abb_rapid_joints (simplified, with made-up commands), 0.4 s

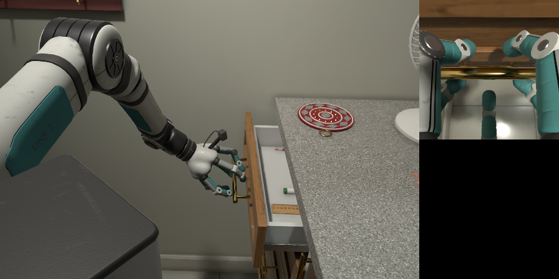R joints 59 71 73 -74 55 -81, 223 -664 26, -60 -53 -60, -3 76 -65, 58, tips 0 -36 147, 35 -12 147, 22 30 146, -22 30 146, -35 -11 147. Torso joints 697. Camera -246 -56 679, 56 -61 -56, -73 -69 1
MoveAbsJ [59.4,70.9,73.4,-74.3,54.8,-80.6], v10, fine, tool0;
g_MoveTo 58.3;
Set_thumb [0.0,-36.0,146.6];
Set_index [34.9,-11.6,146.6];
Set_middle [22.3,30.4,146.4];
Set_ring [-22.3,30.5,146.4];
Set_little [-34.9,-11.4,146.6];
Set_torso [697.1];

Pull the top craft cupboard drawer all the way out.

MoveAbsJ [59.8,71.2,73.0,-74.4,54.3,-80.6], v20, fine, tool0;
g_MoveTo 43.5;
Set_thumb [0.0,-27.9,146.6];
Set_index [27.0,-8.5,146.7];
Set_middle [17.6,24.1,146.4];
Set_ring [-17.6,24.1,146.4];
Set_little [-27.0,-8.3,146.7];
